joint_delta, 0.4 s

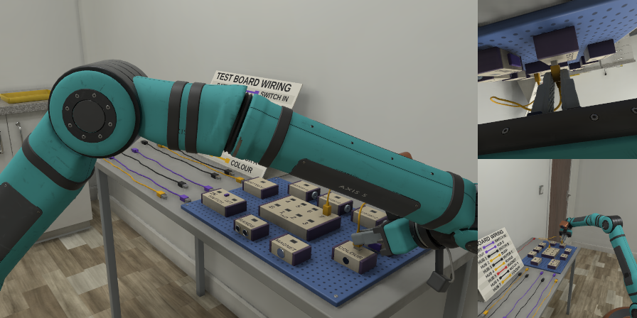R joints 72 37 74 44 112 -132, 441 -713 824, 43 75 -50, -87 50 0, 11. Camera -285 -760 1199, 88 35 -31, 37 -93 0

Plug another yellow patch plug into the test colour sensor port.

R499502511498489492489
